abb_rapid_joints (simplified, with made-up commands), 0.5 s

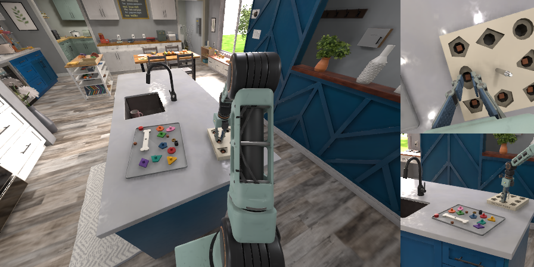R joints 17 35 -2 95 4 43 -17, 567 -172 61, 14 -2 -99, -8 -100 1, 24. Torso joints 405. Base. Head -16 41. Camera 1 112 630, 73 -20 -65, -27 -96 0
MoveAbsJ [16.6,35.0,-2.5,94.6,4.3,42.8,-17.2], v10, fine, tool0;
g_MoveTo 24.3;
Set_torso [404.6];
Set_base [0.0,0.0,0.0];
Set_head [-15.7,40.8];

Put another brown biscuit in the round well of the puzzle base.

MoveAbsJ [14.1,33.1,-2.6,92.8,4.0,46.0,-14.4], v80, fine, tool0;
Set_base [0.0,-0.1,0.0];
